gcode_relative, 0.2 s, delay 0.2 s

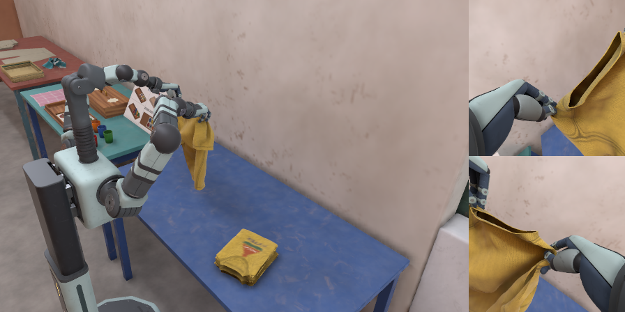R 507 -44 480, 33 34 -88, 94 0 35, 0, tips 17 59 94, 17 71 108, 4 31 101, -11 56 102. L 532 143 489, 33 -20 -92, -94 0 -34, 0, tips 12 -35 104, 18 -42 105, 3 -39 105, -10 -38 102. Base. Camera -313 -1222 1151, 56 65 -51, 76 -64 2

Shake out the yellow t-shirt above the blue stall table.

T1 G91 G1 X-0.2 Y-1.2 Z-0.6
T2 G91 G1 X-0.5 Y-0.5 Z0.2
